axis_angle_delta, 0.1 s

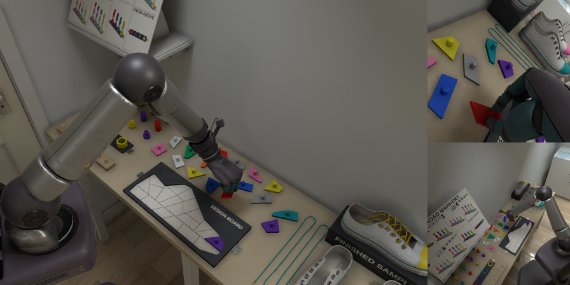R 566 47 71, 0 0 -100, 56 -83 0, 1, tips 15 35 125, 17 57 126, 6 44 68, -10 40 60, -21 40 55. Camera 208 -582 955, 31 65 -69, 90 -43 1

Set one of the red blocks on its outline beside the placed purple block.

position: -1.8 -1.4 0.1; rotation: 0.00 0.00 1.00 20.0; gripper: 0.0; thumb: 0.1 0.9 -0.3; index: 0.1 -1.0 -0.3; middle: 0.0 0.0 -0.3; ring: 0.0 0.1 -0.2; little: 0.0 0.1 -0.2
